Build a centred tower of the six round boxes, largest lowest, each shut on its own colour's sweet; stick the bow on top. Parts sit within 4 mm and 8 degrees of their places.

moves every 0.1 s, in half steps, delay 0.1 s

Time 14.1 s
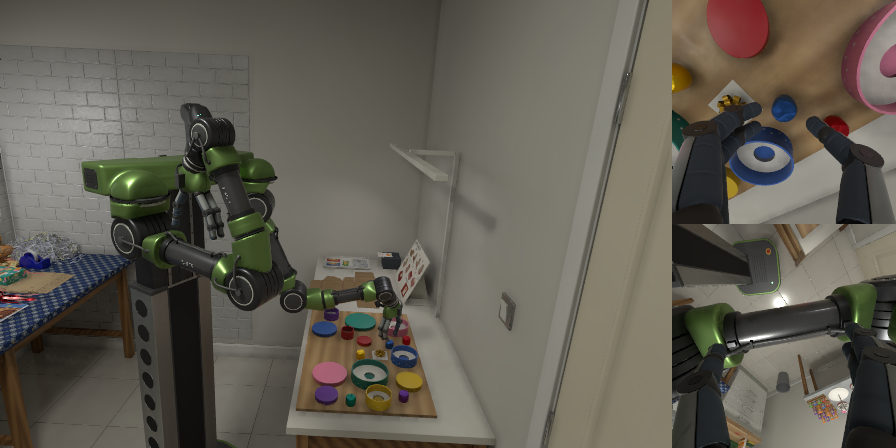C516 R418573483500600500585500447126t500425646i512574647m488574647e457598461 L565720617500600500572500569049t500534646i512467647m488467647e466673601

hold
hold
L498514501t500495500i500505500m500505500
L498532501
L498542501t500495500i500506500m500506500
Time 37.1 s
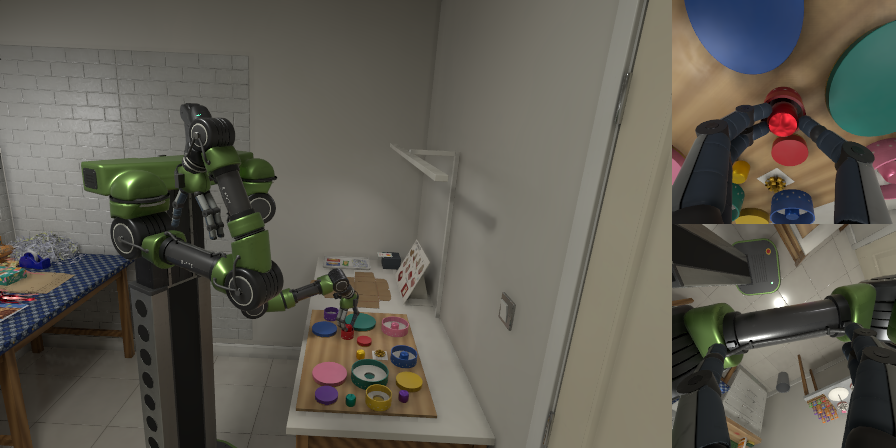C516 R418573483500600500585500447126t500425646i512574647m488574647e457598461 L522722635501600497572502570030t500524646i512478647m488477647e428680598

Lt500504500i500495500m500495500
Lt500508500i500490500m500492500
hold
hold
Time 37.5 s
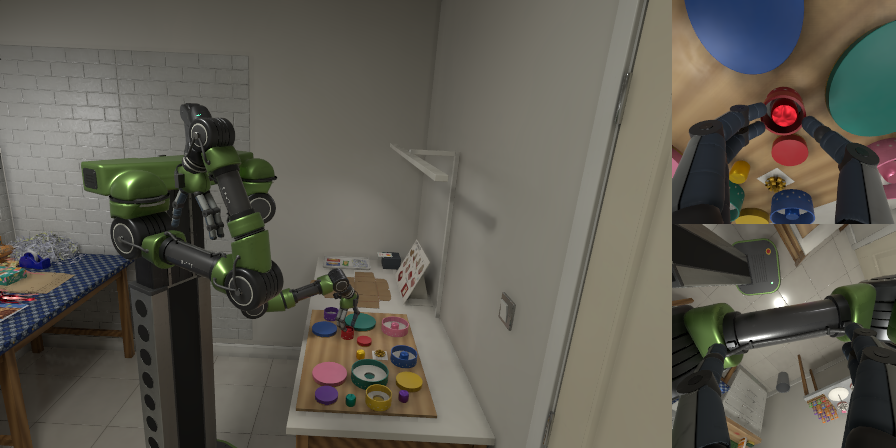C516 R418573483500600500585500447126t500425646i512574647m488574647e457598461 L522722635501600497572502570043t500530646i512471647m488471647e428680598

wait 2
L498498501
L498496501
L498490501
L499482496
L505470479500502500500
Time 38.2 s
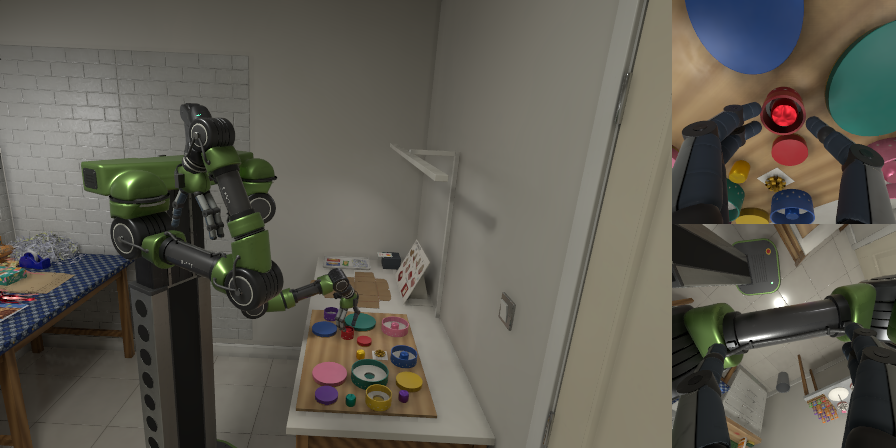C516 R418573483500600500585500447126t500425646i512574647m488574647e457598461 L522721635501600497572502570049t500533646i512467647m488468647e428680598

L511464455502504499500
L521462424502506499500
L530466400502506499500
L534474383503508501500
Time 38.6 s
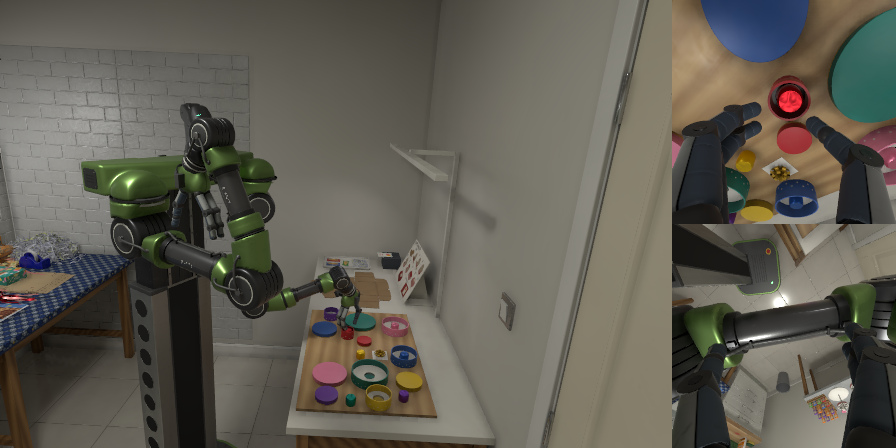C516 R418573483500600500585500447126t500425646i512574647m488574647e457598461 L524717630501600498573501569049t500533646i512467647m488468647e429680598

L536482376503508501500
L537494372503508501500
L536504376500508500500
L530518394500506500500
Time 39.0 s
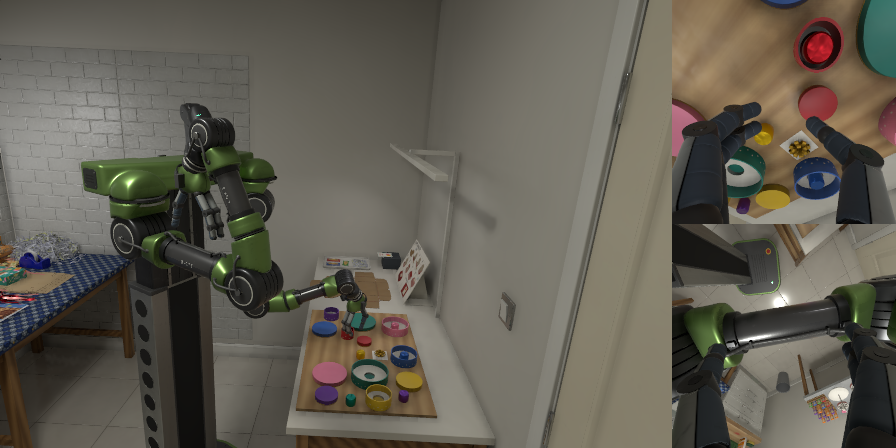C516 R418573483500600500585500447126t500425646i512574647m488574647e457598461 L529714612500600500575500566049t500533646i512467647m488468647e432680599

L521532418500506500500
L513534448
L506532475
hold
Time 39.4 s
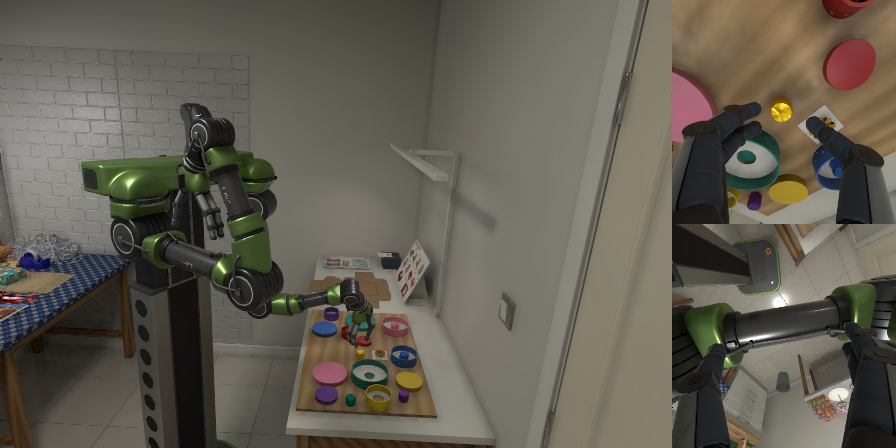C516 R418573483500600500585500448126t500425646i512574647m488574647e457598461 L534717598500600500577500563049t500533646i512467647m488468647e436680599

hold
L498504501
hold
hold
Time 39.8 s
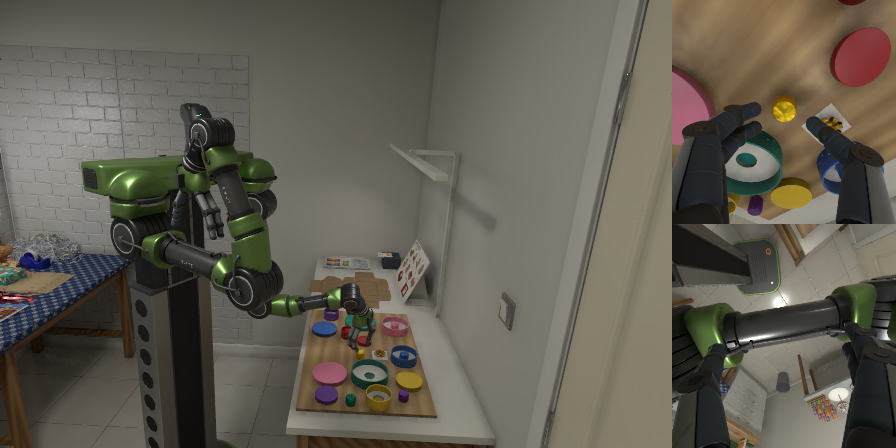C516 R417573483500600500585500447126t500425646i512574647m488574647e457598461 L534720597500600500578500563049t500533646i512467647m488468647e436680599

hold
L498512501t500496500i500505500m500504500
L500528500t500495500i500506500m500505500
L500540500t500495500m500505500
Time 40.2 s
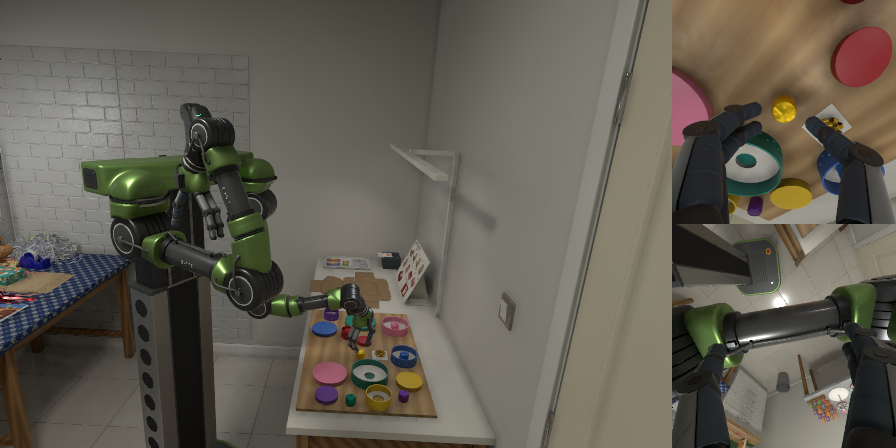C516 R418573483500600500585500447126t500425646i512574647m488574647e457598461 L534721597500600500578500563046t500532646i512469647m488469647e436680599

L501542502t500495500i500506500m500505500
L499534503t500495500i500506500m500505500
L498526501t500495500i500506500m500505500
Lt500495500i500506500m500505500
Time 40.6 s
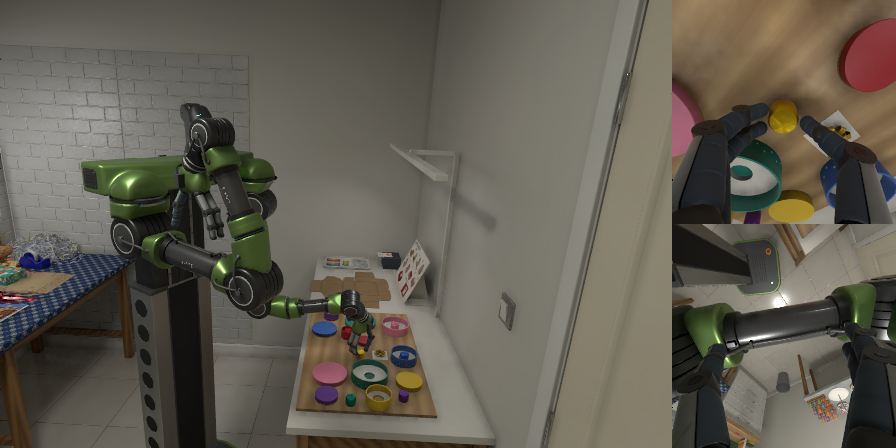C516 R418573483500600500585500447126t500425646i512574647m488574647e457598461 L534727597500600500578500563033t500526646i512476647m488475647e435680599

Lt500495500i500506500m500505500
L498502501t500500499i500501500m500502500
Lt500496498i500503498m500502499
Lt500494498i500504498m500503499
Lt500494499
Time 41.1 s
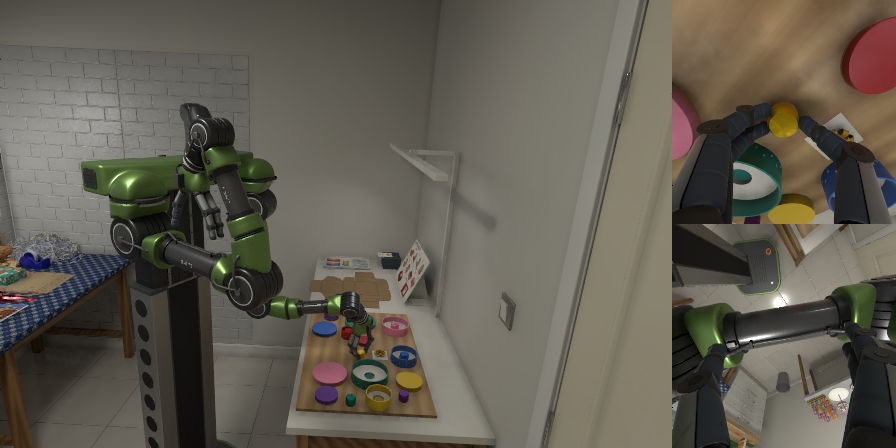C516 R417573483500600500585500447126t500425646i512574647m488574647e457598461 L534728597500600500578500563029t500524645i512478647m488478647e435680599

L498498501t500495499
L498494501
L498486501
L499470496
L500450489
